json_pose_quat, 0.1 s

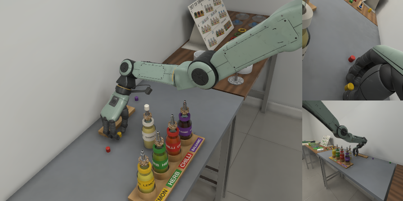R 682 168 21, 0 0 -100, -1 100 0, 22, tips 20 36 149, 31 77 150, 8 77 150, -13 48 80. Base. Camera -27 702 810, 56 -58 -59, -75 -66 -6
{"arm": {"position": [0.682, 0.168, 0.021], "rotation": [0.001, -0.007, 1.000, 0.001], "gripper": 0.022, "thumb": [0.020, 0.036, 0.149], "index": [0.031, 0.077, 0.150], "middle": [0.008, 0.077, 0.150], "ring": [-0.013, 0.048, 0.080]}, "base": [0.000, 0.000, 0.000]}

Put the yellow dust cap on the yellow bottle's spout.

{"arm": {"position": [0.682, 0.168, 0.019], "gripper": 0.013, "thumb": [0.020, 0.041, 0.149], "index": [0.031, 0.072, 0.150], "middle": [0.008, 0.072, 0.150], "ring": [-0.013, 0.048, 0.079]}}
